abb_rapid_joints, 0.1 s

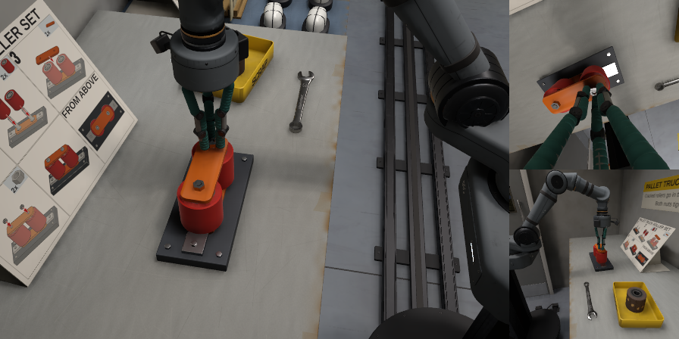R joints 36 -43 30 82 -23 81 146, 586 -40 129, -1 0 -100, 32 -95 -1, 16. Torso joints 724. Base. Camera 408 599 757, 11 -67 -73, -99 -17 1
MoveAbsJ [35.7,-42.9,30.4,82.1,-22.6,80.5,145.6], vmax, fine, tool0;
g_MoveTo 15.7;
Set_torso [723.6];
Set_base [0.0,0.0,0.0];

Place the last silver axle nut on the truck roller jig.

MoveAbsJ [35.8,-42.8,30.1,81.8,-22.7,80.7,145.4], vmax, fine, tool0;
g_MoveTo 30.7;
Set_base [0.0,-0.2,0.0];
